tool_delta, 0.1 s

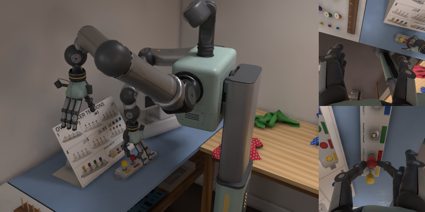R -112 975 1488, 0 100 0, 89 1 -45, 21, tips 0 -21 144, 23 83 143, 0 18 146, -23 78 145. L -277 619 1201, 0 100 0, 40 0 92, 126, tips 0 76 145, 23 -74 147, 0 -74 147, -23 -74 147. Base. Camera 1047, 1 43 90, 100 -2 0

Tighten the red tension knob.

R500499500500500559485t500512495i500498501m500481492r500501500 L500501499500500500500 B500500500
